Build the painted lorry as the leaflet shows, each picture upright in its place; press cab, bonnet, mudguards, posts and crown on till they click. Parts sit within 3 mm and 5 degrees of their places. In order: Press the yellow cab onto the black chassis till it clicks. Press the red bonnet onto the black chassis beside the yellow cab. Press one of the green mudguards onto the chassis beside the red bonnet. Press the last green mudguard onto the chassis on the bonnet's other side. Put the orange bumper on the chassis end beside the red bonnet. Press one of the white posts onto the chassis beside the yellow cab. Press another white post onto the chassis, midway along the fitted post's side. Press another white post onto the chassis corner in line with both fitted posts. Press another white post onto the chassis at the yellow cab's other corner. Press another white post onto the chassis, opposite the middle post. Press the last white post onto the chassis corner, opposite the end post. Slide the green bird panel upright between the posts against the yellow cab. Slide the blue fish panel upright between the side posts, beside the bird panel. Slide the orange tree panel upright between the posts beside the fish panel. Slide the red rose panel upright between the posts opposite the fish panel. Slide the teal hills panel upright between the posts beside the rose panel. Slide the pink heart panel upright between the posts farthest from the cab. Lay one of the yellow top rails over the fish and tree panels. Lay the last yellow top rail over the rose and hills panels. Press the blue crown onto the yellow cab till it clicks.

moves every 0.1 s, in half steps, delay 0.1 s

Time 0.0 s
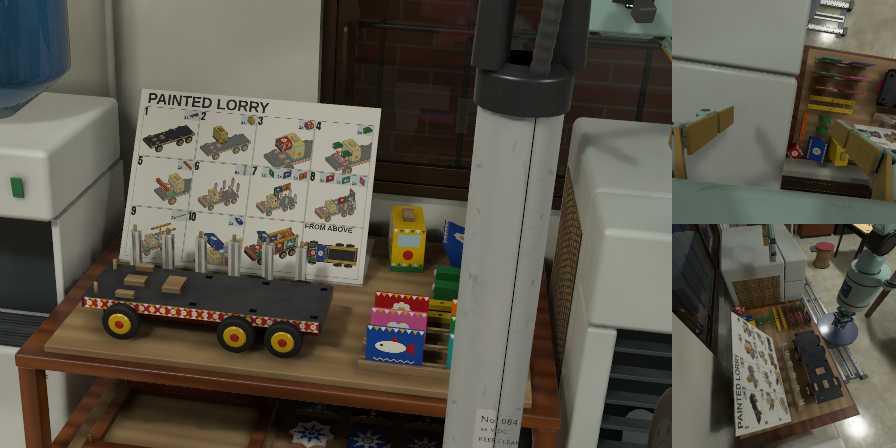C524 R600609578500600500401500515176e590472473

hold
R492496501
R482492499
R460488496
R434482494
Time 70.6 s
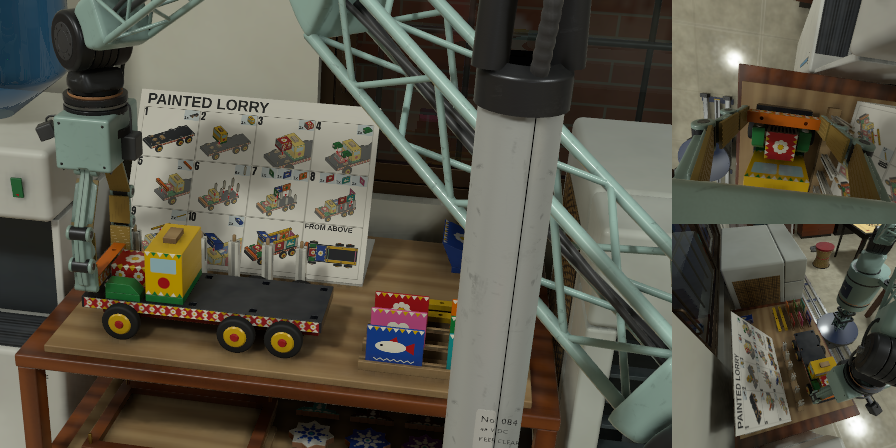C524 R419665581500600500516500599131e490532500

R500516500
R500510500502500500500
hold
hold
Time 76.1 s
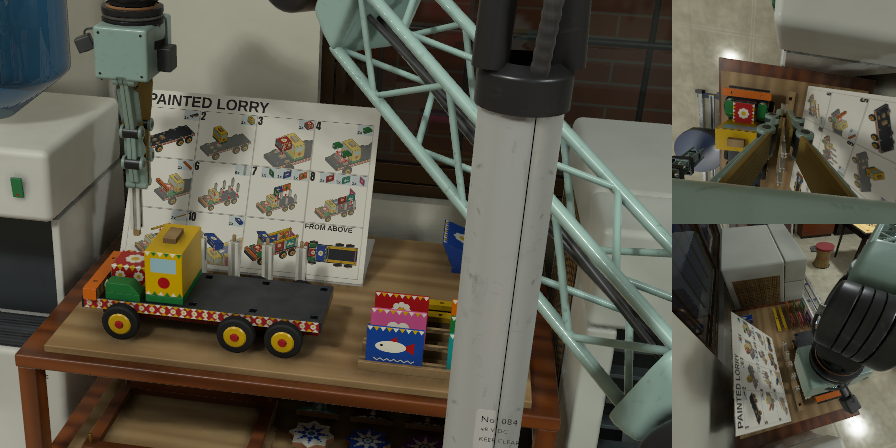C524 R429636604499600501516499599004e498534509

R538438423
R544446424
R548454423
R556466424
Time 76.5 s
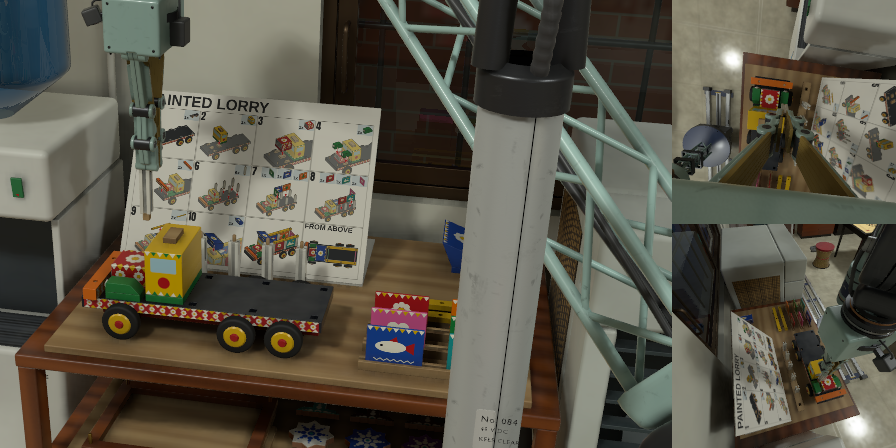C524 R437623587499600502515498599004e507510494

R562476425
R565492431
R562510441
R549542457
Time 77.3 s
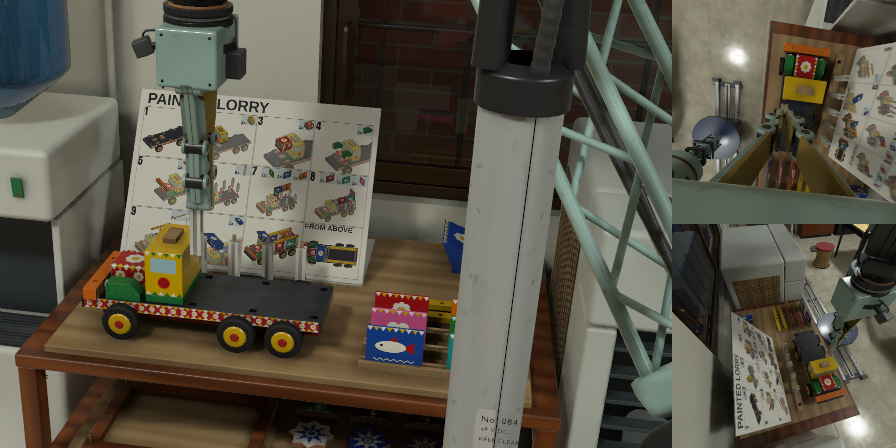C524 R458631564500600500515500599004e519491480

R500550500
R500526500
R500514500
R500508500
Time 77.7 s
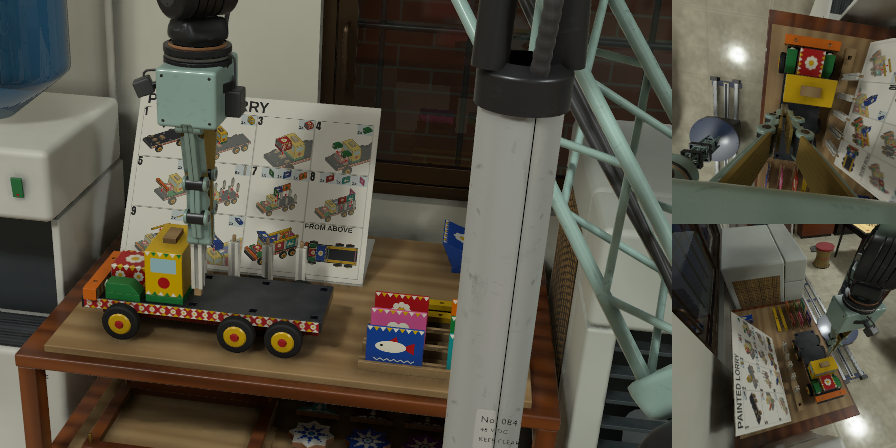C524 R458642564500600500515500599004e517495483

hold
hold
hold
hold
R494504501
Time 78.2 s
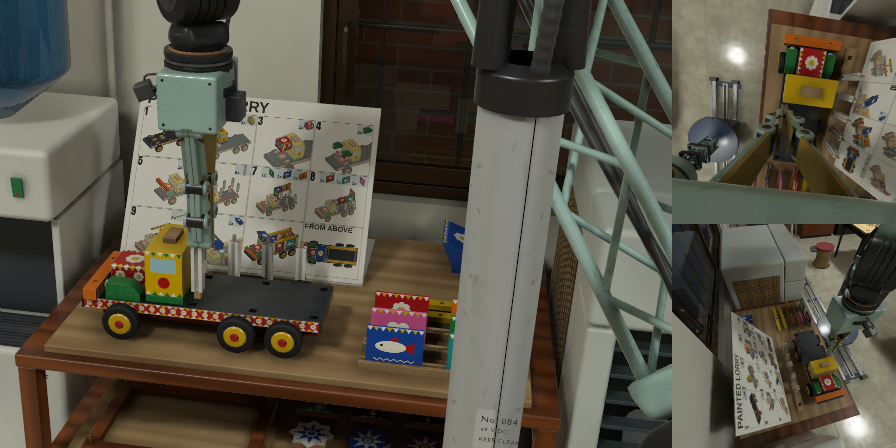C524 R458643564500600500515500599004e517495483

R488508502502500500500
R488512502
R496512501
R500512500
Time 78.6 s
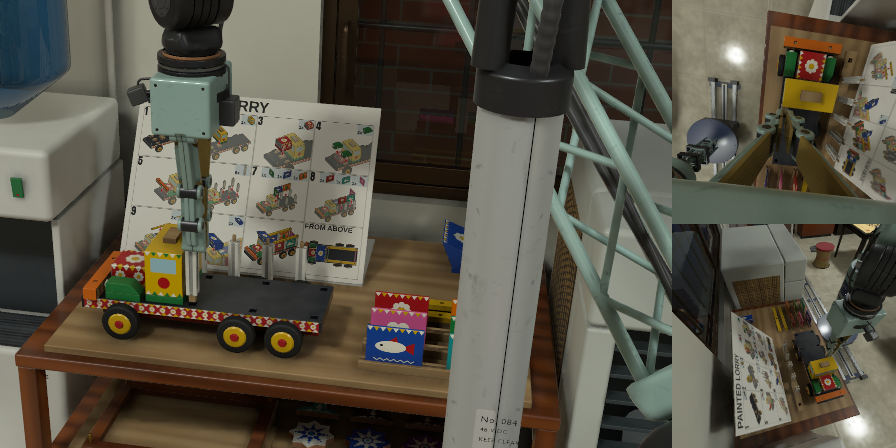C524 R455645564500600501515499599004e515496484

R502512500500500502500
R500514500
R500518502
R500516500
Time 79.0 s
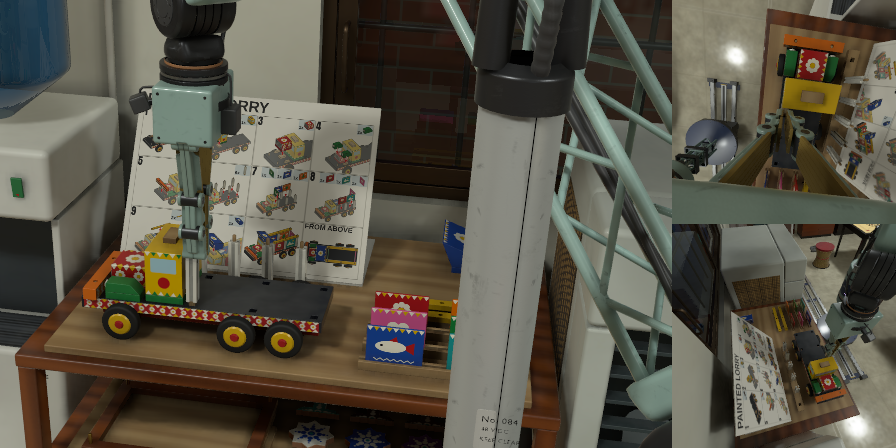C524 R456648564500600501515499599004e515497485

R500512500
R500516500
R500524500
R500524500
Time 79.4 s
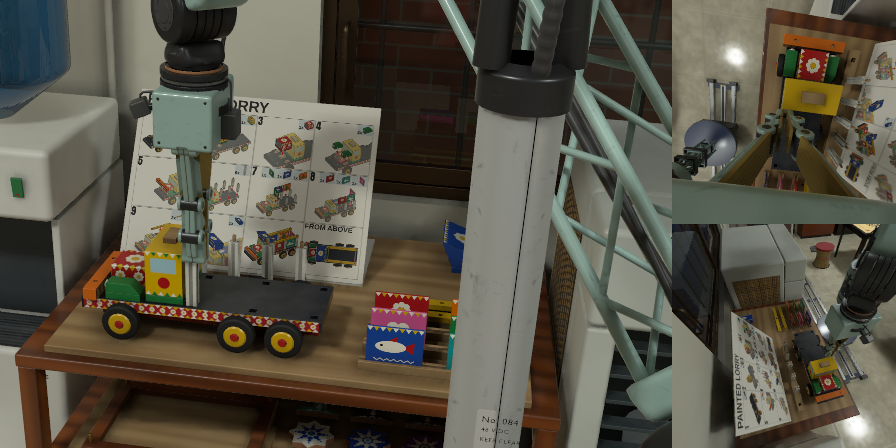C524 R456649564499600501515499599004e514498485

hold
R500516500
R502510500
R502502500
R500496500
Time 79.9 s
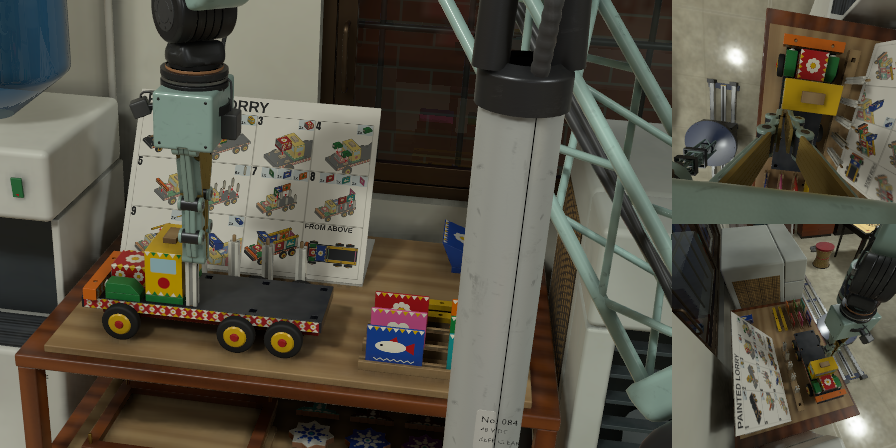C524 R456649564499600501515499599004e514498485

R500494500
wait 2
R500496500
R500498500500500500510
R500500500500500500507
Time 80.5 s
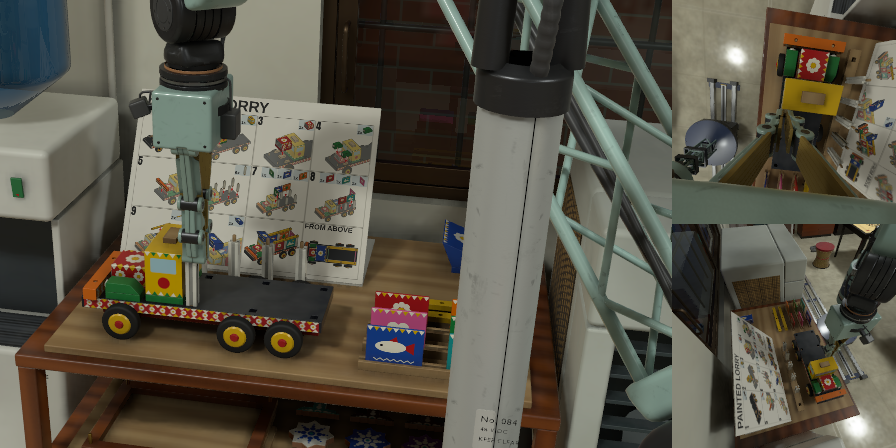C524 R456649564500600501515500599004e514498485

hold
hold
R502500498
R504492499
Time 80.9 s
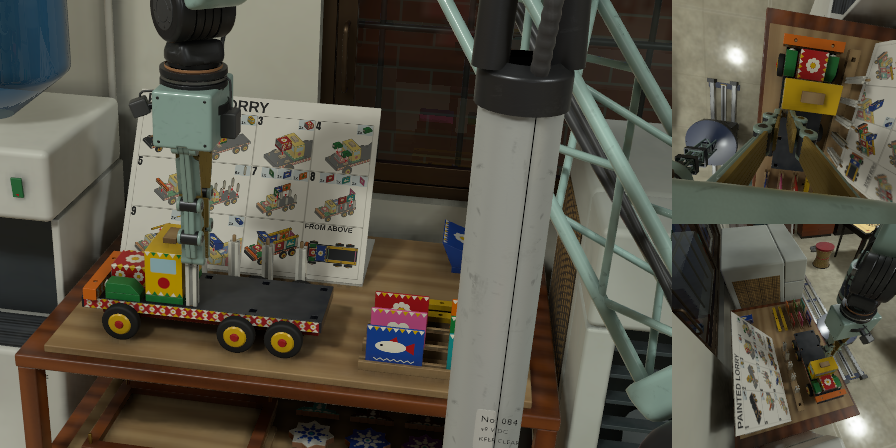C524 R456649564500600501515500599013e514498485

R506482501
R507476507
R505476517
R498480538
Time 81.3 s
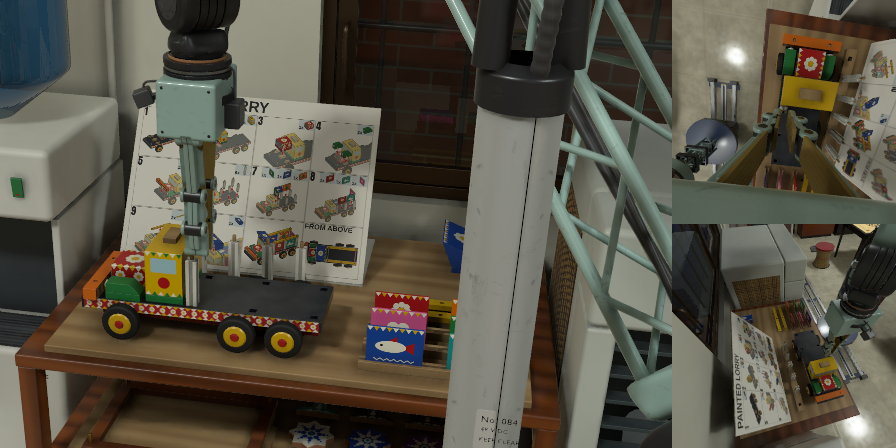C524 R457645565499600501515499599013e516496484

R492484562
R489488583
R490490593
R489496599
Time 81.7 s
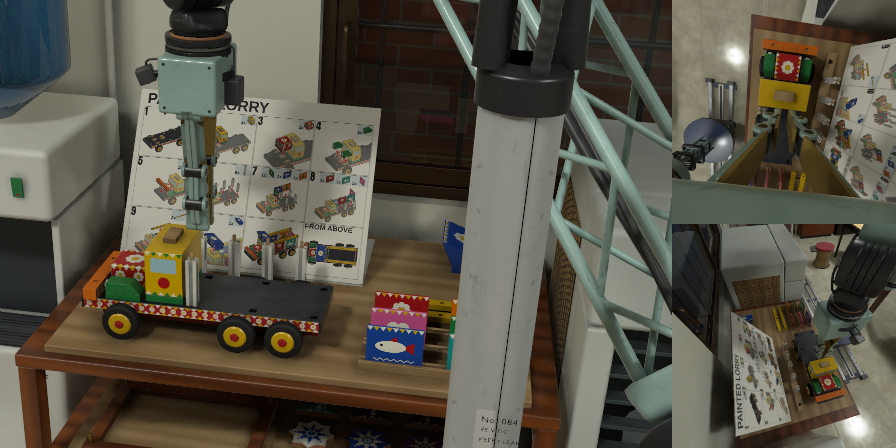C524 R455641580500600500515500599013e515502491

R487504599
R488512591
R490518579
R492532562
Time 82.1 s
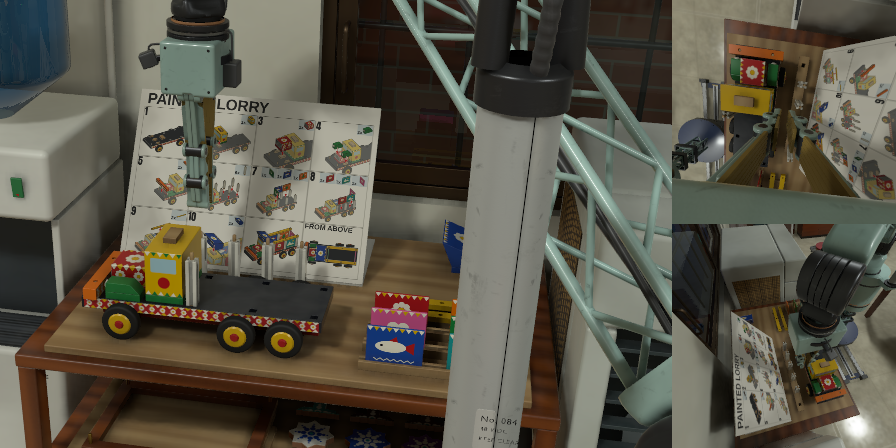C524 R453641600500600499515501599013e513517505

R495546544
R496550524
R498542510
R499528504
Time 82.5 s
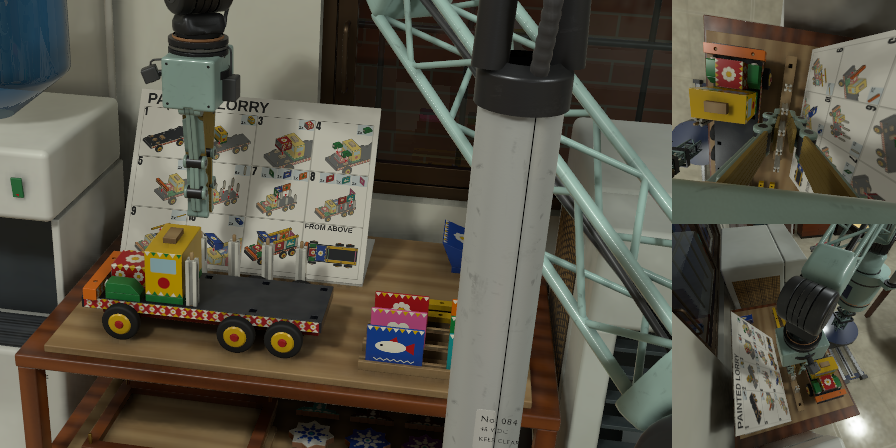C524 R452651608500600499515501599013e510529513

R500516500
hold
R500502500
hold
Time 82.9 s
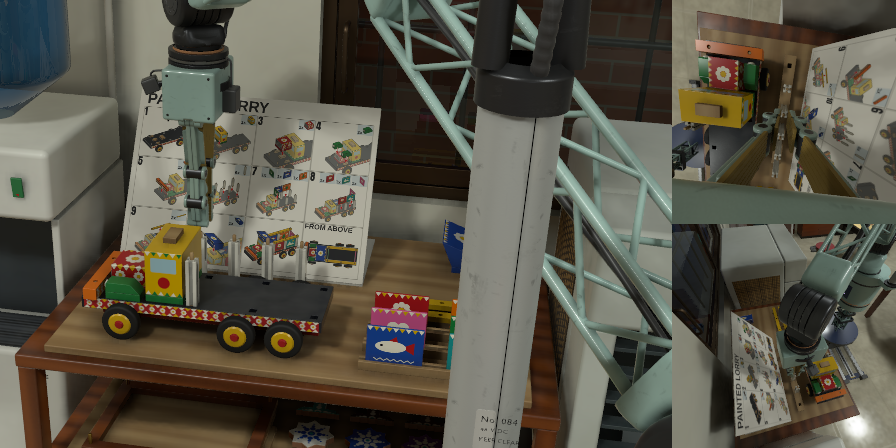C524 R452653608500600500515500599013e510529513

R500502500
R500502500
hold
hold
R500506500
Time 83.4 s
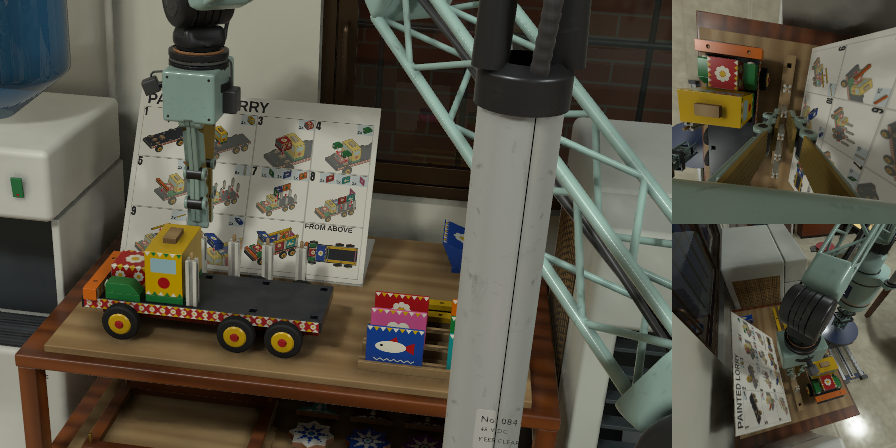C524 R452654608500600501515500599013e510529513

R500514500
R500524498
R500528498
R498524500
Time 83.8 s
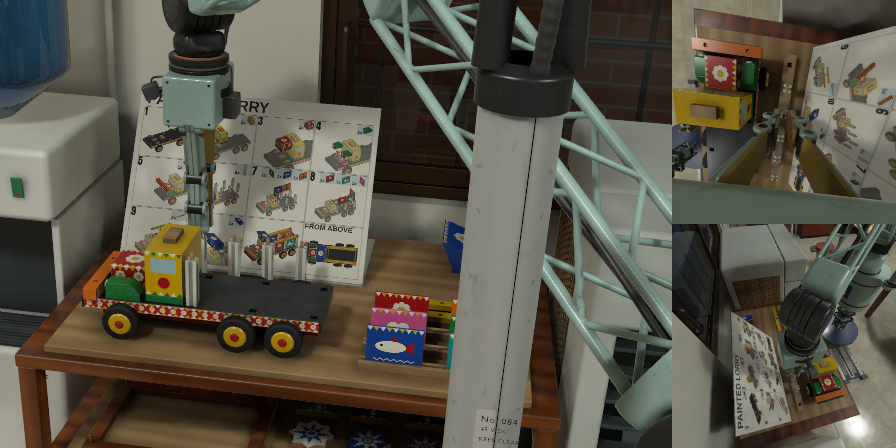C524 R452656608500600500515500599013e510530513

R500516500
hold
R500502500500500500494
R500502500500500500494
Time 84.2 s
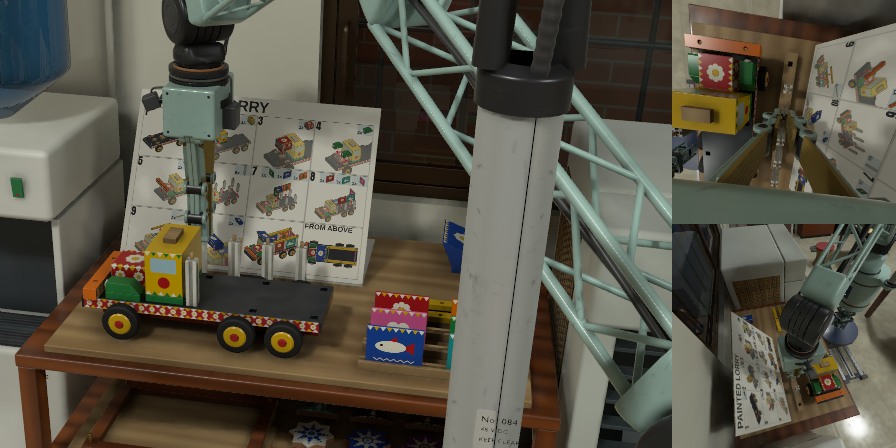C524 R452660608500600501515500599013e509531514

R500502500500500500494
R500502500500500500494
hold
hold
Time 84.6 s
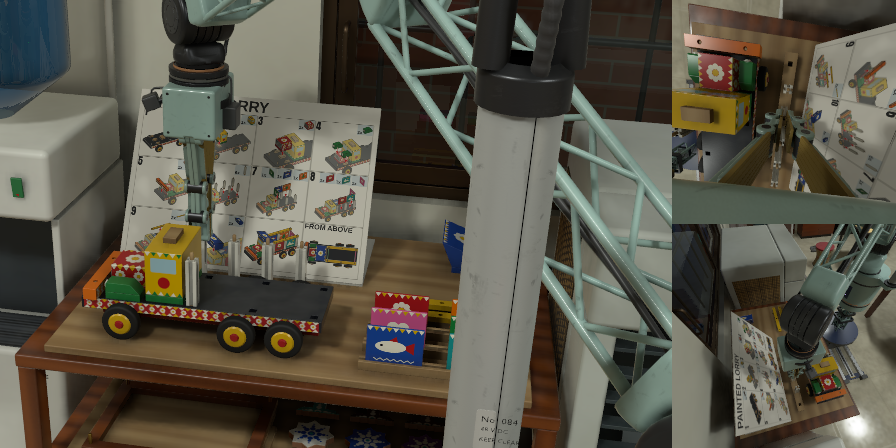C524 R452660608500600501515500599005e509531514

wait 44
R500500500
R500490500
R500474500
R503450496
R506436489
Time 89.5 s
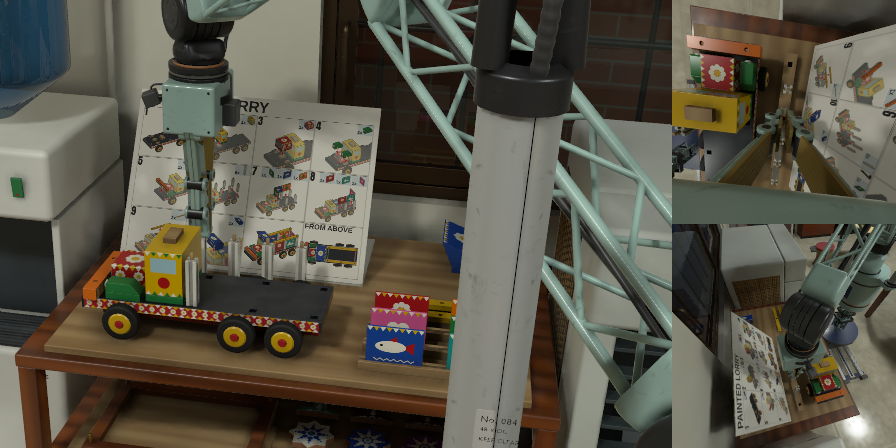C524 R452657608500600501515499599004e510530513

R517440468
R529454446
R538464427
R544468414
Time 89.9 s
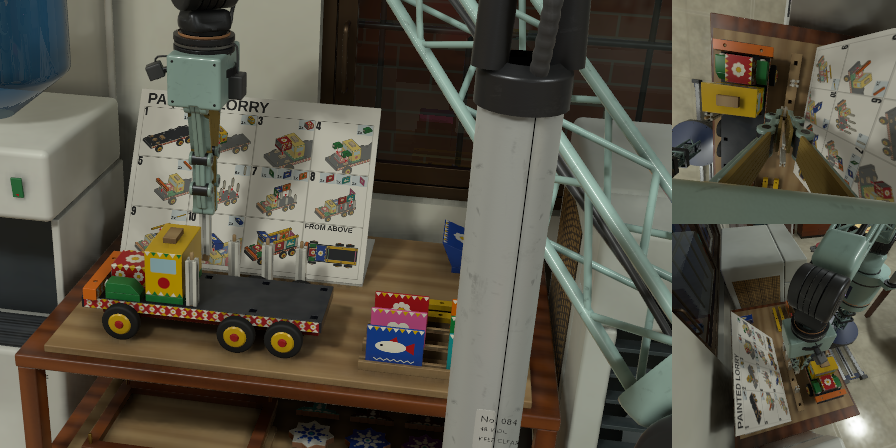C524 R457645599499600501515499599004e515513503

R549472408
R549478408
R549484408494500497500
R547490408
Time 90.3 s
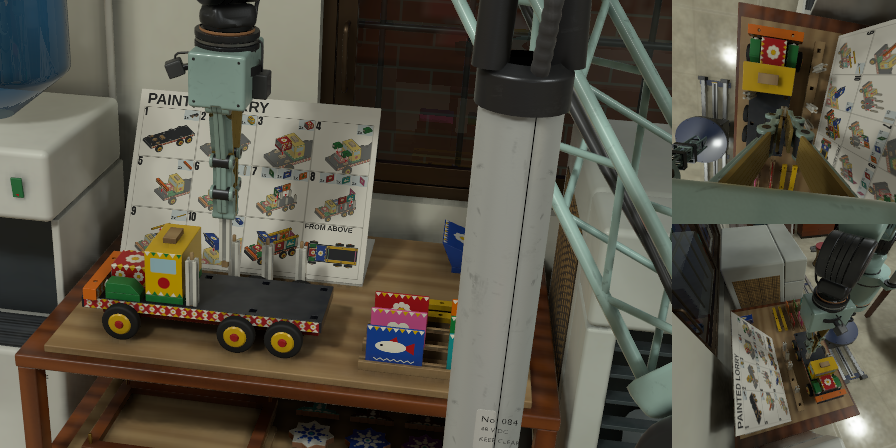C524 R466640582499600503515498599004e522499491

R541496421
R534502435
R523516457
R512526476
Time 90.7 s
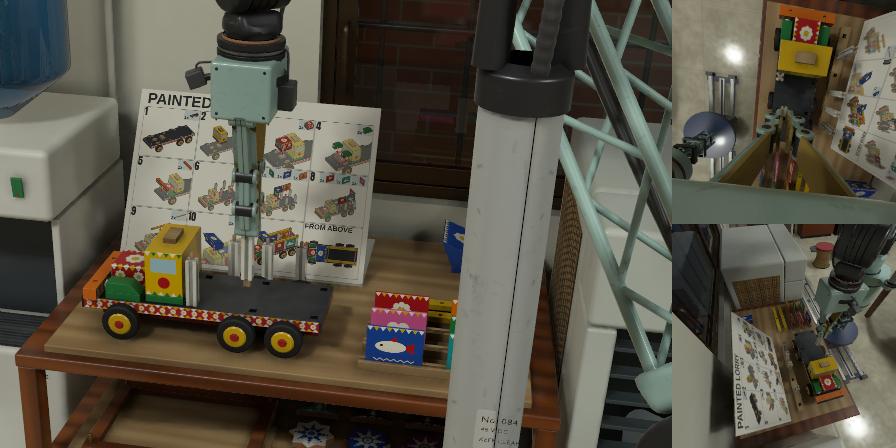C524 R475639564499600502515498599004e528487480

R504526490
R501516496
hold
R500504500
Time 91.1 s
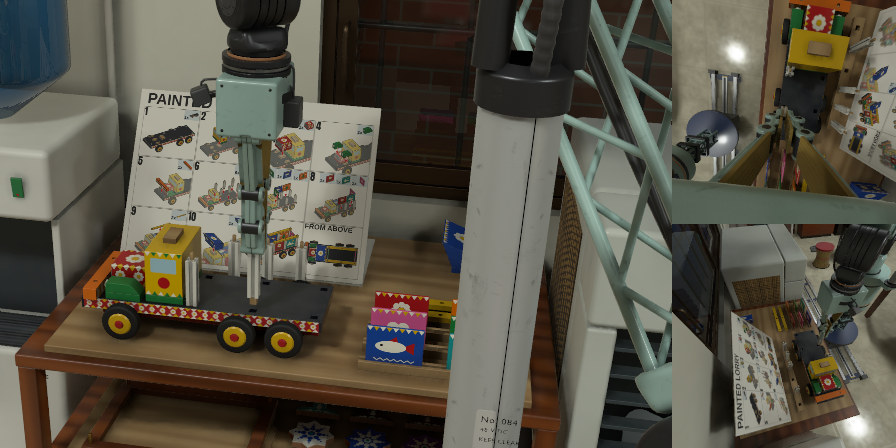C524 R477643561500600501515500599004e527488481

hold
hold
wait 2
R500502500
hold
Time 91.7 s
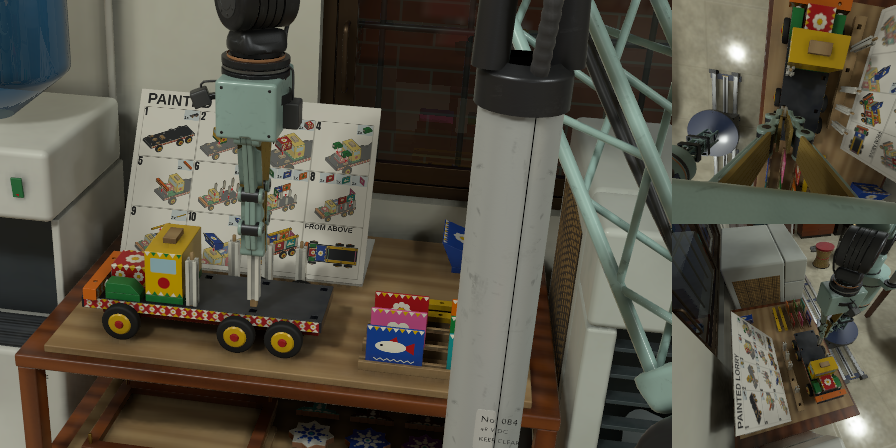C524 R477644561500600500515500599004e527488481

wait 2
R498502502
R498504502
R498510500502500500500
R500516500
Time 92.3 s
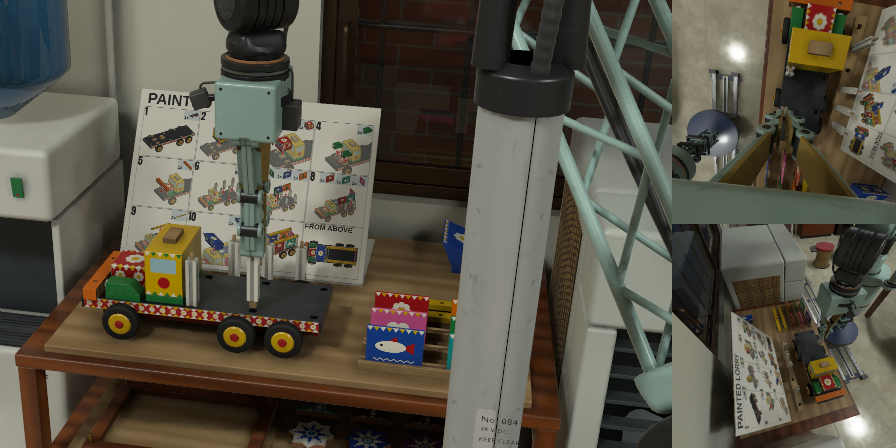C524 R476645561500600500515500599004e527489482

R500520500
R500520500
R500516500
R500510500
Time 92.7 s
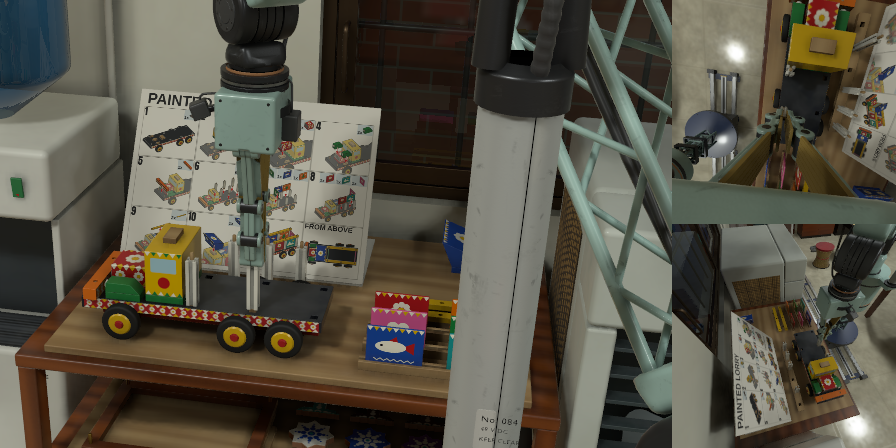C524 R476648561500600501515499599004e526490483

R500516500
R498522500
R498524500
hold
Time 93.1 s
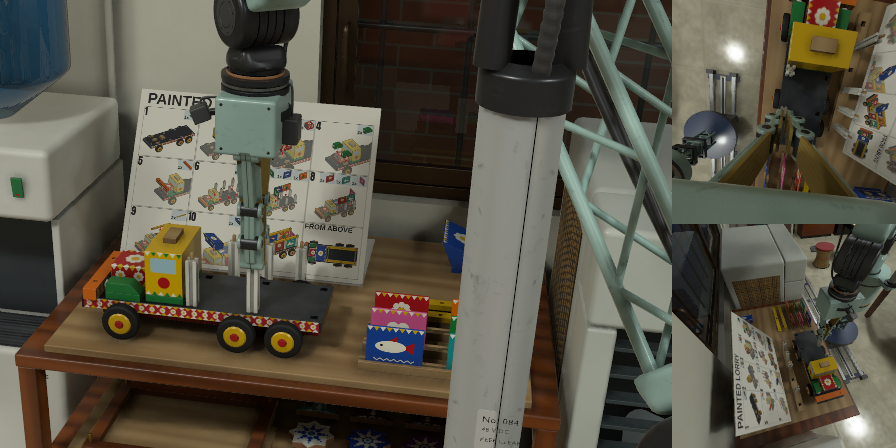C524 R476649561500600501515499599004e526490483

R500516500
R500508500
R500500500
R498496500
R498494500
hold
